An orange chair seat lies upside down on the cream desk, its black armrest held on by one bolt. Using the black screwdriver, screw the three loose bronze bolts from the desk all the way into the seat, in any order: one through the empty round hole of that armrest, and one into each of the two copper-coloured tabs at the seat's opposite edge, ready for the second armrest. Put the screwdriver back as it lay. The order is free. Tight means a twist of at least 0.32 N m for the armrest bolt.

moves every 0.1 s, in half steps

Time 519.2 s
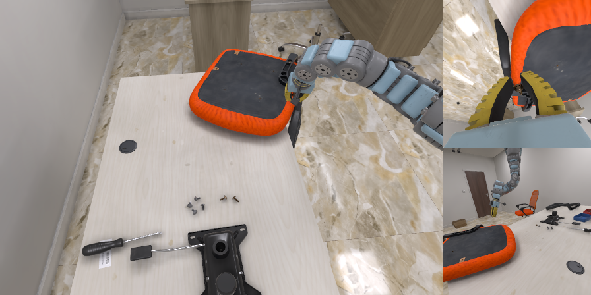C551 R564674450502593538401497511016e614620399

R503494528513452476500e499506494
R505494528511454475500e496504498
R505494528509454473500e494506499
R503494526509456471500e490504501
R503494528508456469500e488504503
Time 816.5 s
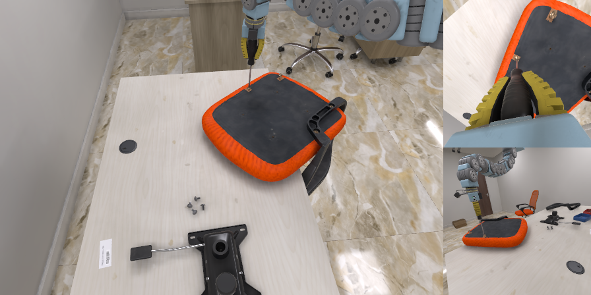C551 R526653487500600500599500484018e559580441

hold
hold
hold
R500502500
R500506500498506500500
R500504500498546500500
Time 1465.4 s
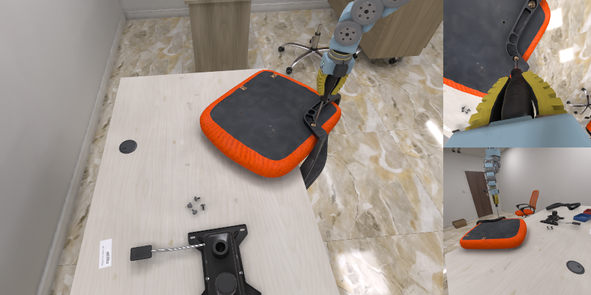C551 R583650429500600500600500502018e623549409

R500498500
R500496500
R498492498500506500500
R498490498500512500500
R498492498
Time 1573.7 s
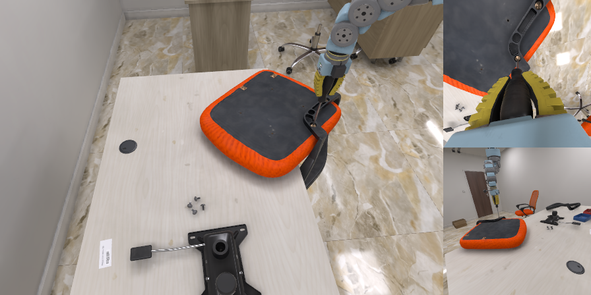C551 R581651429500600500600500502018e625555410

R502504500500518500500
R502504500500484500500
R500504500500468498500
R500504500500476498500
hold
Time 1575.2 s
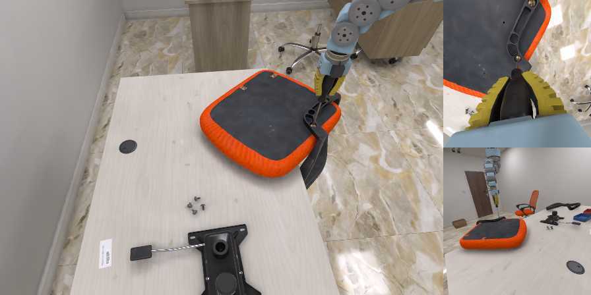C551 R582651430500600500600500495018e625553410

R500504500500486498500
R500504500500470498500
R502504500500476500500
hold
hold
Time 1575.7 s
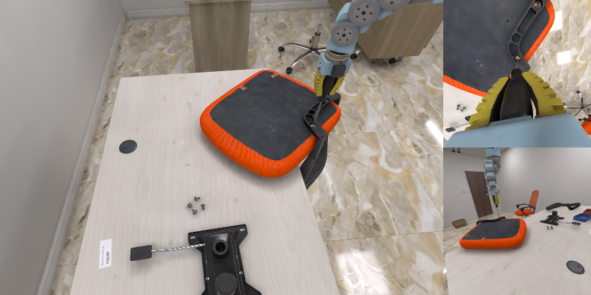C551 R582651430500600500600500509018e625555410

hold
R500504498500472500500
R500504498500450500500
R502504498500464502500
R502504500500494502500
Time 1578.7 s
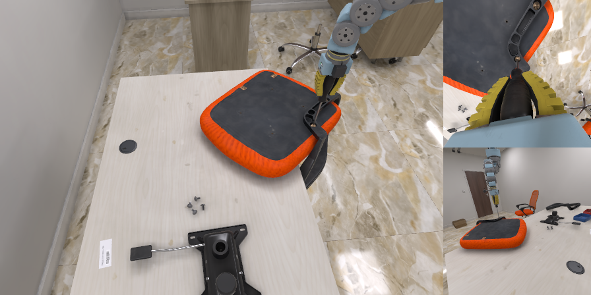C551 R582651430500600500600500507018e626554410

hold
hold
R500504496502472500500
R500504498500450500500
R500504498500464500500
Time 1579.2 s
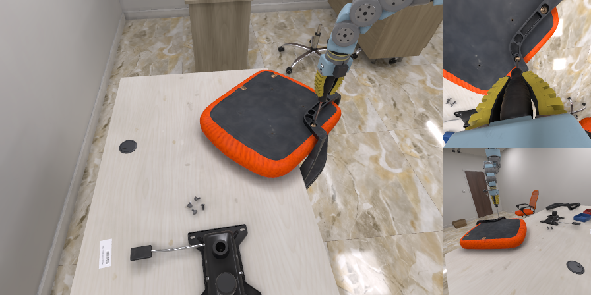C551 R582651430500600500596500527018e627557410

R500504500500494500500
R500504500500540500500
R500504502500576500500
R500504502500556500500
R502504500500516500500
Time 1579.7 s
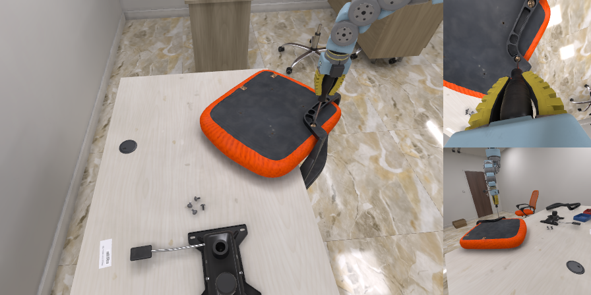C551 R582651430500600500600500495018e626555410

R502504500500486500500
R502502500500470500500e500500500
R502504500500476500500
hold
hold
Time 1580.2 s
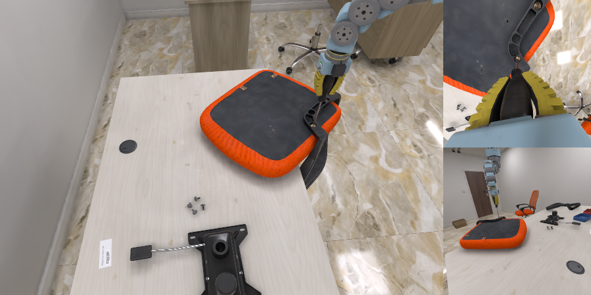C551 R582651430500600499600500509018e626555410

hold
R502502496502472500500
R502502496502450500500
R502502498500464500500
R502502500498494500500
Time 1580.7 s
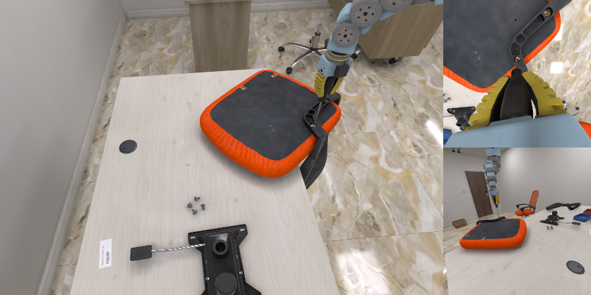C551 R582651430500600501595500532018e627556410

R502504502498542500500
R502502500500576500500
R500502498500556498500
R500502498500512498500
R502502500500460500500
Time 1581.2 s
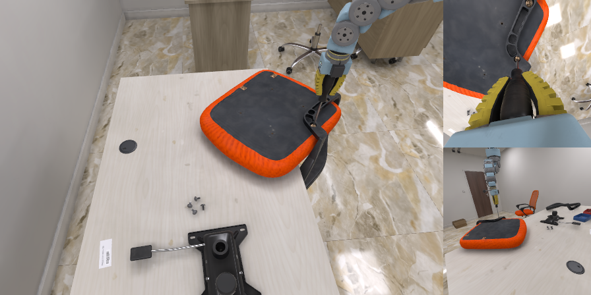C551 R582651430500600500600500496018e625554410

R500502498500424500500
R500502498500442500500
R498504498500486500500
R500502502498540500500
R502502500500576502500
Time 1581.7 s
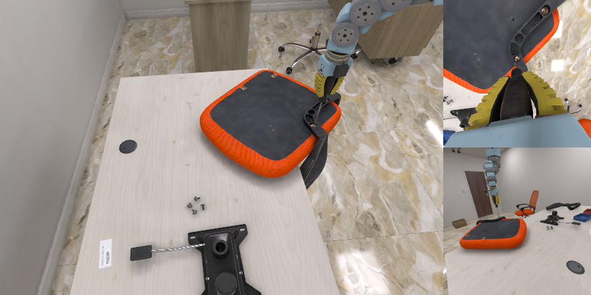C551 R582651430501600500598500519018e627556410

R500502500500556500500
hold
R498498502500486500500
R498498500502470500500
R500498498502478500500
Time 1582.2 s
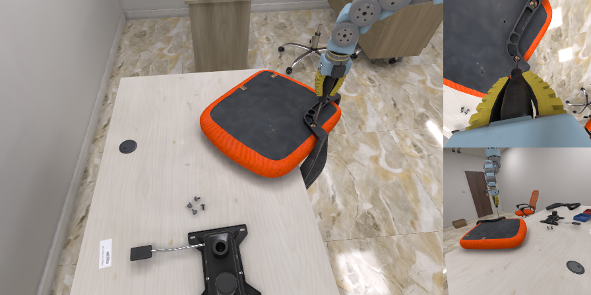C551 R582651430500600499600500503018e626555410

hold
hold
hold
R500502500
R500504502500508500500
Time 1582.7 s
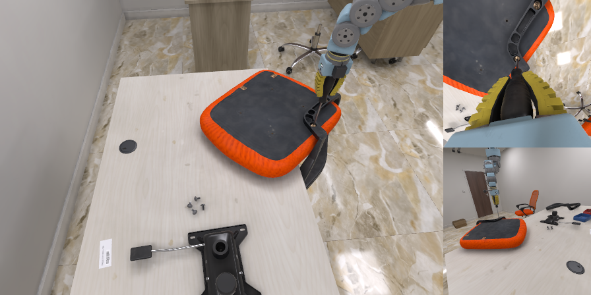C551 R582651429500600500600500509018e626555410

R500504502500548500500
R500502502500592500500
R500502498502610500500
R500502500500614500500
R500502500500614500500
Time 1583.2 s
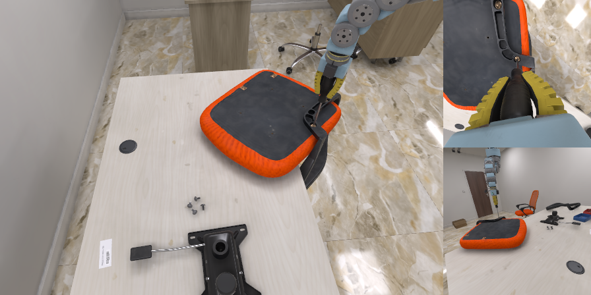C551 R582652430500600500576500435018e622552409

R500502500500614500500
R500502500500614500500
R500502500500614500500
R500502498500614500500
R500502496502614500500
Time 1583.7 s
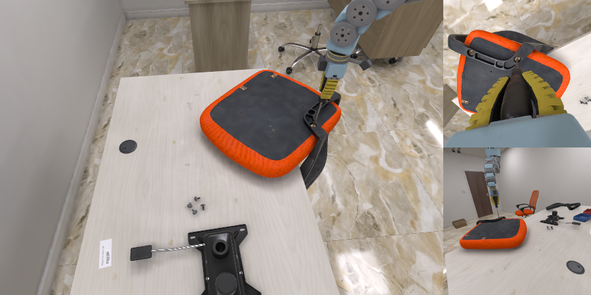C551 R582652430500600500476500403018e620551406

R500502496502614500500
R500502498500614500500
R500502500500614500500
R500502500500614500500e499528472
R500502500500614500500
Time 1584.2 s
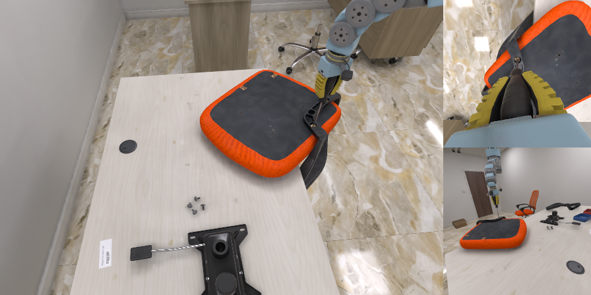C551 R583652430501600499403500477018e619554400

R498502498502614500500
R500502500502612500500
R498502500502608500500
R498502500502608500500
R500502500502608500500
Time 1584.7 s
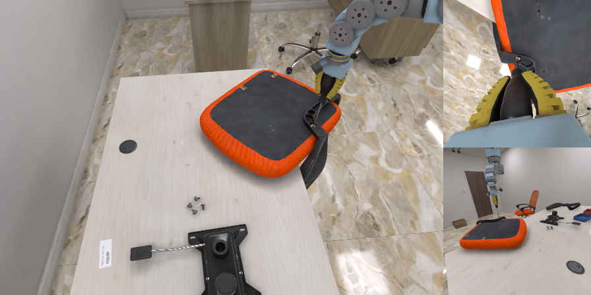C551 R582652429500600499433501574018e621562395

R500502498502608500500
R500502500500604500500
R500502500500576500500
R500502500500534500500
hold
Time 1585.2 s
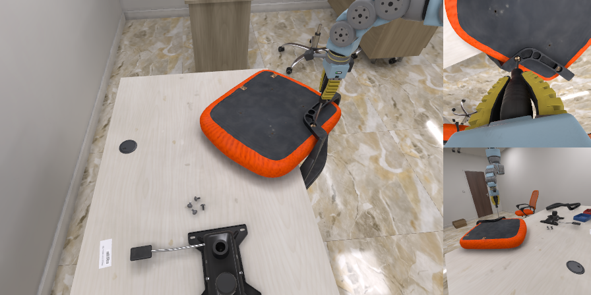C551 R583652429500600500503500600018e622563394

hold
R498498500500486498500
R498494500500474498500
R500490500500482500500
R498490500500486500500
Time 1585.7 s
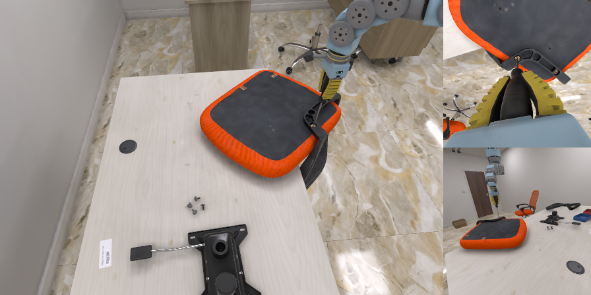C551 R583651429500600500491500600018e621563394

R498494500500454500500
R498498498500414500500
R500500498500398500500e496486502
R498498498500394500500
R500498500500392500500
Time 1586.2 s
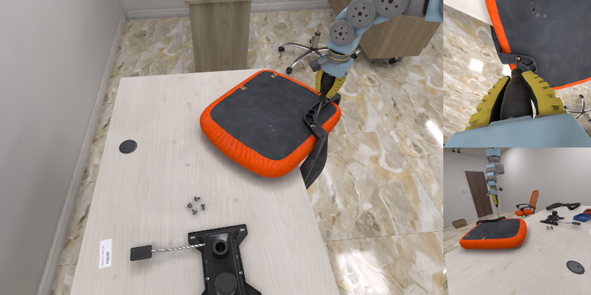C551 R582650429500600500425500566018e620560395

R502502504498392500500
R500500502498390500500
R500498498500390500500
R498496496500390500500
R498498502498388498500
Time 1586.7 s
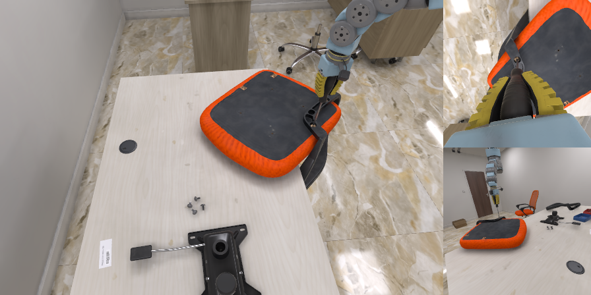C551 R582651429501600501406501467018e619553399

R498496504498390500500
R502498502498390502500
R502498498498390500500
R500500502498390500500
R498500500498390500500
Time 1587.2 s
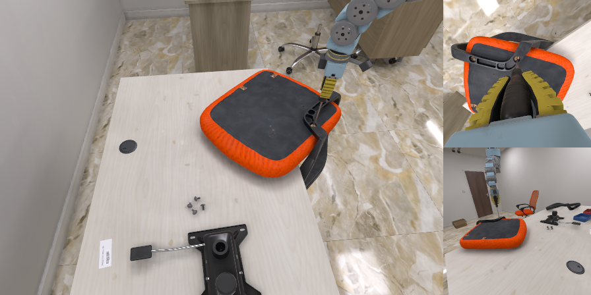C551 R582650429500600500484500401018e619549405

R500500502498388500500
R500500498500390500500
R500502498500390500500
R500500500498390500500
R500500502498390500500
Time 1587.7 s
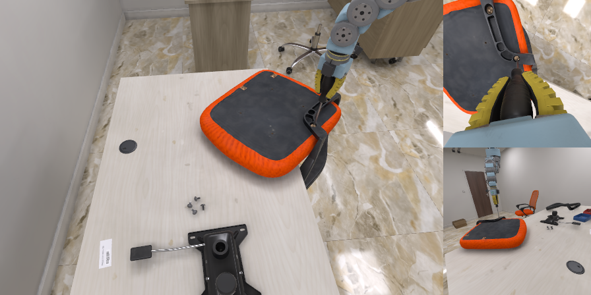C551 R582650429501600500579499438018e621550407

R498500502498388500500
R498502500498392500500
R502502502498428502500
R500498502
R500498500500496502500
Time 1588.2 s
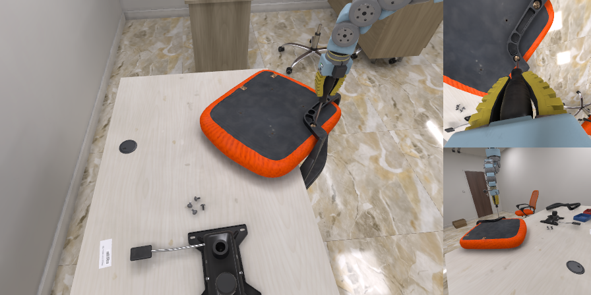C551 R582651429500600500600500509018e625553410

hold
hold
R500498500500506500500
R500500500500510500500
R498502498500482498500
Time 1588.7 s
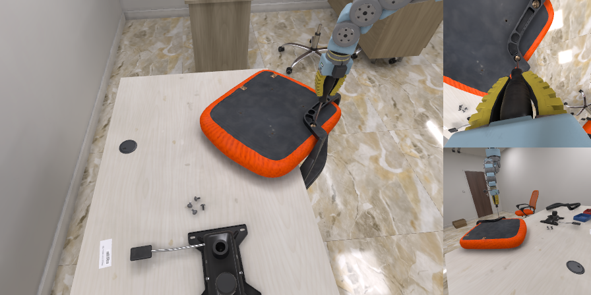C551 R582651429500600500600500505018e625553409

R498502498500446498500
R500502500500454502500
hold
R504502500500532500500
R500502500500576498500
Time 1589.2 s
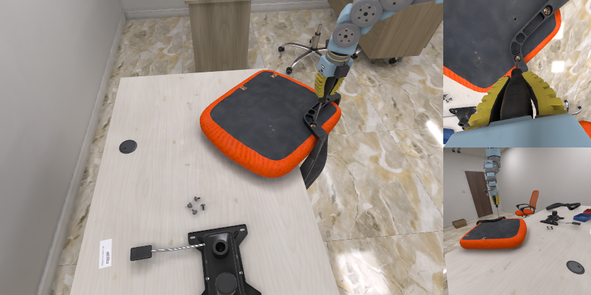C551 R582651429500600500598500522018e626554410

R500502500500564498500
R500502500
R502502502500490500500
R502502502500470500500
R502502500500474500500
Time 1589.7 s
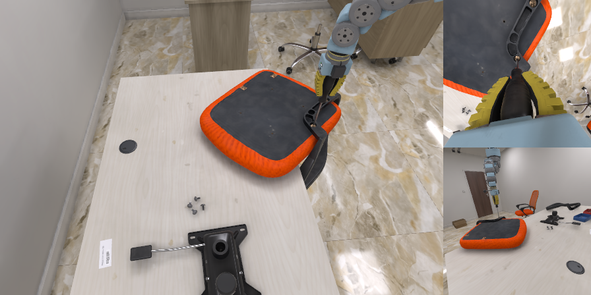C551 R582651429500600500600500505018e625554410

R500502500
hold
hold
R498502500500472500500
R498502500500450500500
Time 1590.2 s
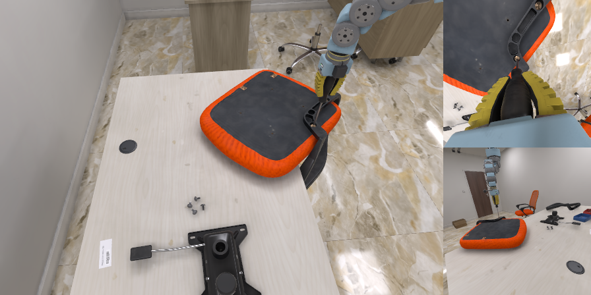C551 R582651429501600500598499518018e626555410

R498502502500466500500
R500502500500496500500
R502502500500540502500
R500502502500574500500
R500502500500556498500
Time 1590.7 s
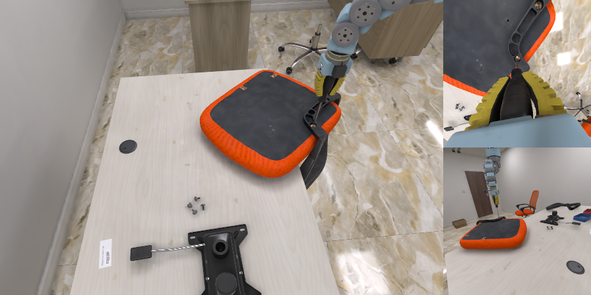C551 R582651430500600500600500502018e625554410

R502502496502514500500
R502502500500458500500
R502502504498422500500
R498502500500444500500
R500502498500486500500
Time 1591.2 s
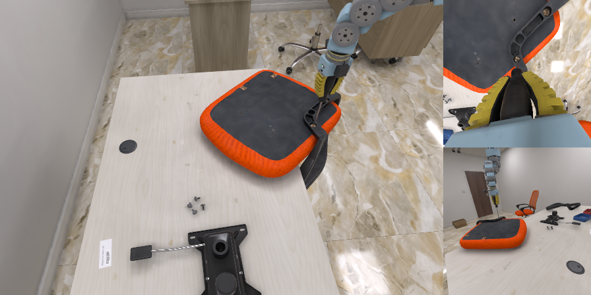C551 R582651430501600500595499531018e627556410

R498502498500540500500
R502502502498576502500
R500502498500554500500
Re492494497
R502502500500486500500
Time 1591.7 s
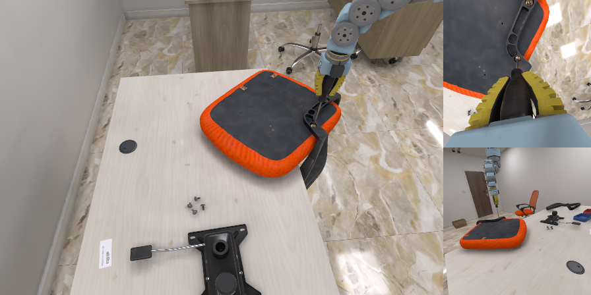C551 R582651430500600500600500494018e625554410

R502502500500468500500
R502502500500476500500
R498502500500490498500
hold
hold
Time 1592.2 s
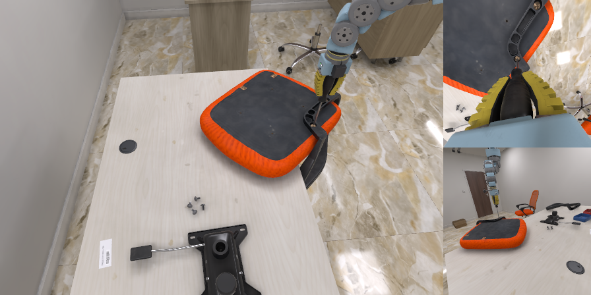C551 R582651430501600499600499509018e626555410

R502502500500472502500
R502502500500450502500
R500502500500464500500
R498502496502494500500
R498502496502542500500
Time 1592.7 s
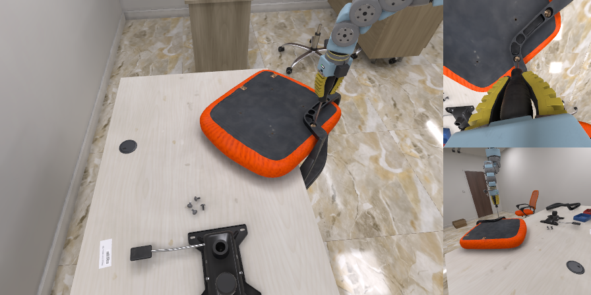C551 R582651429501600500595499531018e627556410

R498502500500576500500
R500502502498556500500
R502502500500512500500
R502502496502458500500e502500496
R502502498500424500500
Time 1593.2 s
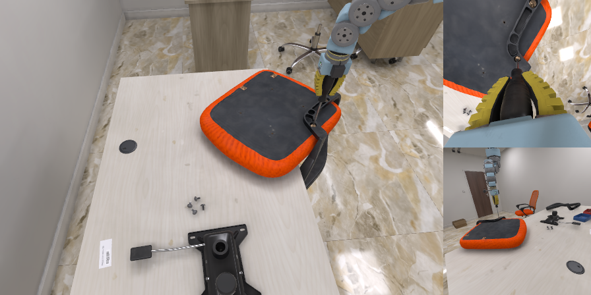C551 R582651429500600500600500508018e625554410

R500502498500442500500
R498502500500486500500
R498502500500540500500
R500502500500576502500
R498496500500556500500
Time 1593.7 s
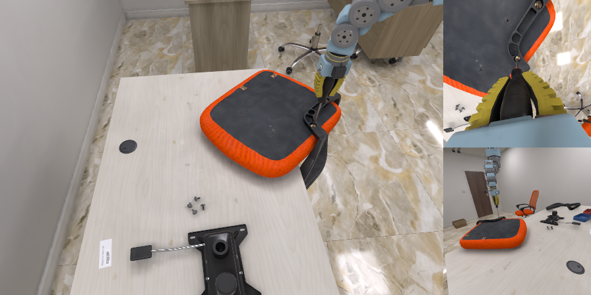C551 R582652429500600500600500510018e625555410

R500496500500516500500
R498496500500484500500
R498496504498468500500
R498500500500478500500
hold
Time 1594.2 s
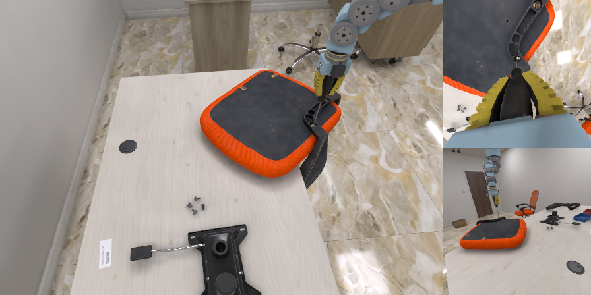C551 R582651430500600500600500509018e625555410

R502502498500498500500
hold
hold
R502502498500474500500
R504502496500452500500
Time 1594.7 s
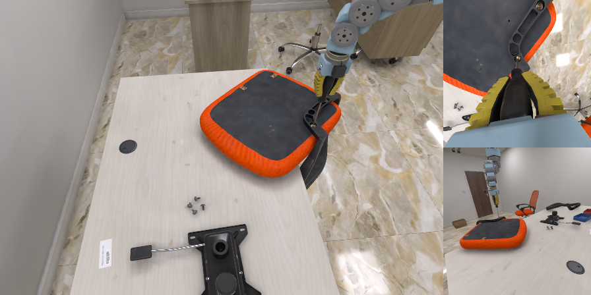C551 R582651429500600500599500512018e626555410

R504502500498466500500
R502502500498494500500
R502502500500542500500
R502502500500578500500
R498502498500556498500
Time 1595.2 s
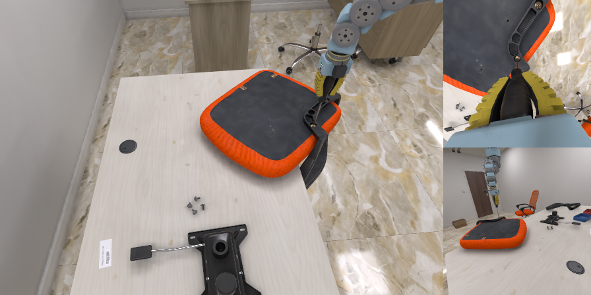C551 R582651429500600500600500502018e626554410

R498502498500512498500
R500502498500458500500e502506502
R500502498500422500500
R500502498500444500500
R502502498500486502500
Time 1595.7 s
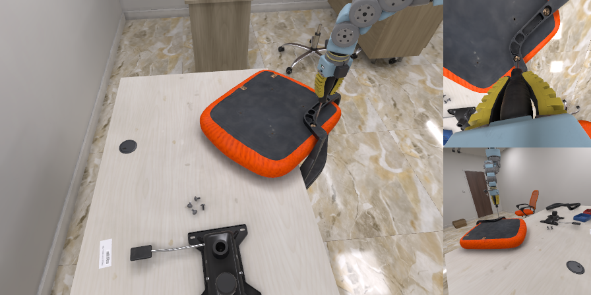C551 R582651429501600500595499531018e626556410

R502502498500540502500
R500502502498576500500
R500502502498556500500
R500502500500518500500
R500502500500486500500
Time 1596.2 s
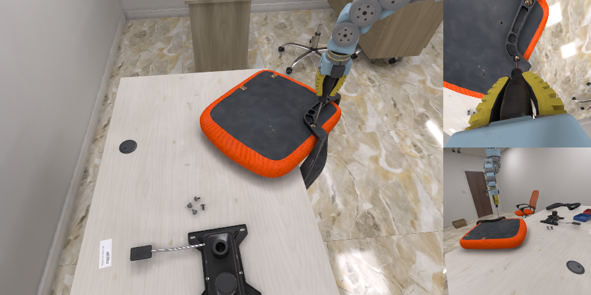C551 R582651429500600500600500494018e625553410

R500502500500468500500
R500502500500476500500
hold
hold
R498502500500472500500
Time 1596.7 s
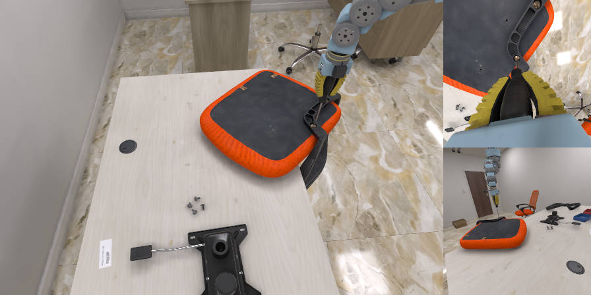C551 R582651429500600500600500509018e626554410

R498502500500450500500
R498502500500464500500
R498502500500494500500
R500502502500542502500
R500502502500576502500
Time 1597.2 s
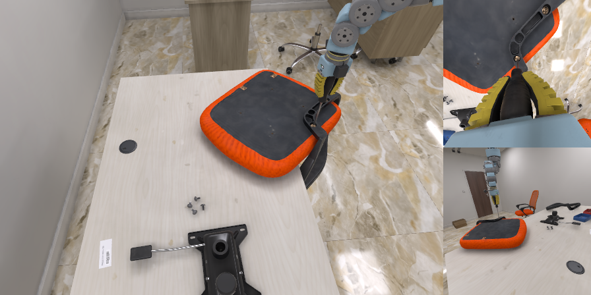C551 R582651429500600500598500518018e626556410

R500502500500556500500
R502502500500514500500
R500502500500458500500
R498502500500422498500e508524501
R498502498500444500500
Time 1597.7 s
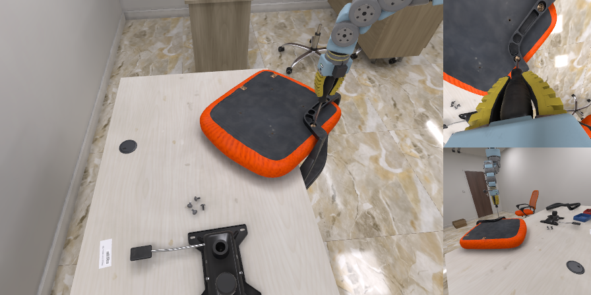C551 R582651430500600500599500516018e626556410

R500500500500488502500
R502500502500540502500
R498500502500574500500
R496498502500554498500
hold
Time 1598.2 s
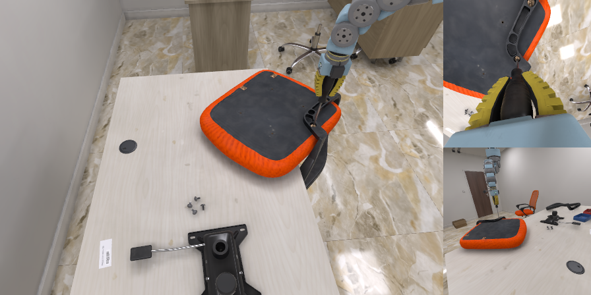C551 R582652430501600499600499495018e625555410

R498496500502486500500
R500498498502470502500
R502500502500478502500
R500498502500492500500
hold
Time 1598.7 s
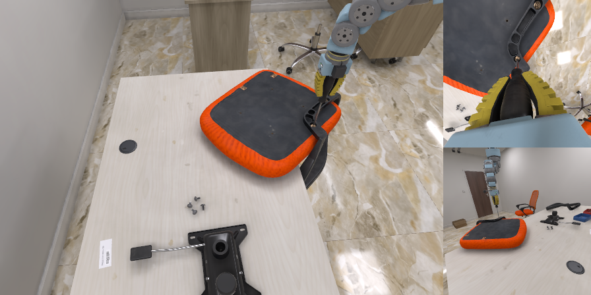C551 R582651430500600499600500509018e625555410

hold
R500502500
hold
hold
R500504500
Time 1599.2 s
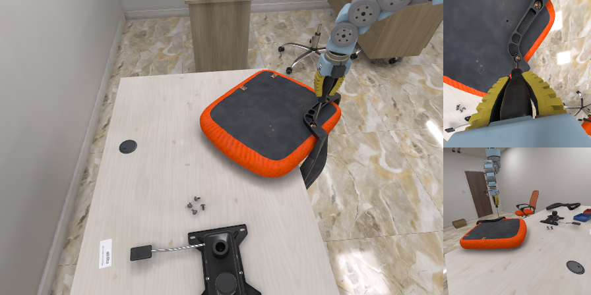C551 R582651430500600500600500509018e625555410

R502504498502526502500
R502502500502572502500
R498500502500602500500
R498500502500614500500
R502500502500616502500
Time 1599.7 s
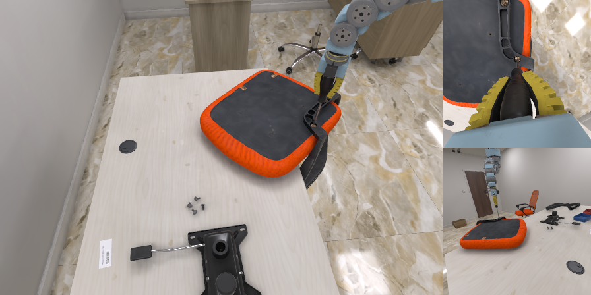C551 R582652430501600500582499443018e622553408

R502500502500614502500
R498500500500614500500
R500502496502614500500
R498502498502614500500
R500500498500614502500
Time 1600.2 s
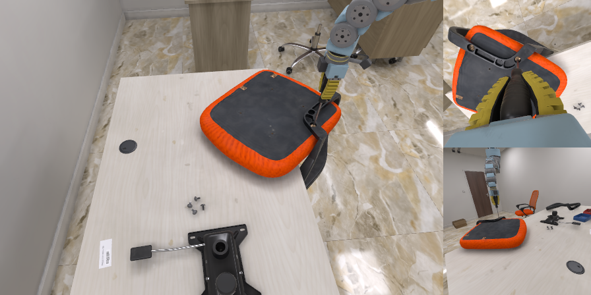C551 R582652430501600500487500401018e619551405

R500500500500614502500
R500500500500614502500
R500502500500614502500
R500502498502614502500
R500502498502614502500
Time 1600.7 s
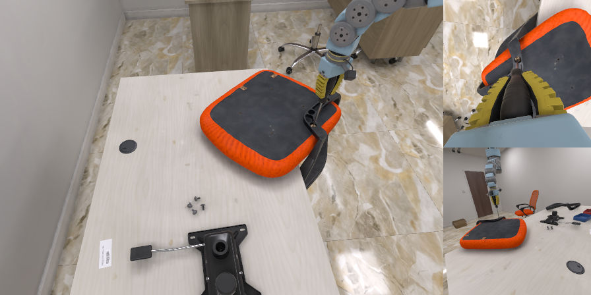C551 R583652430500600499410500457018e619554401

R498502498502614500500
R498502500500612500500
R500502498502610502500
R498502500502610500500
R498502498502608500500
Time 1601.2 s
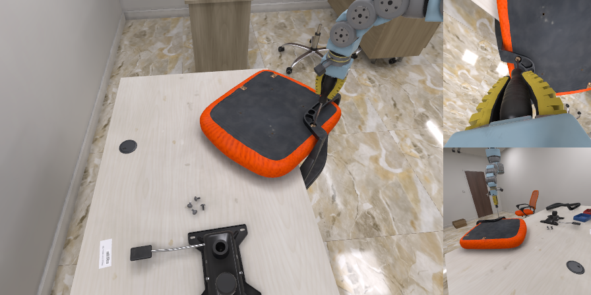C551 R583652429500600500426501567018e621562395

R500502500502608502500
R496502498502606500500
R498502500500594500500
R498502500500554500500
R498502500500518500500
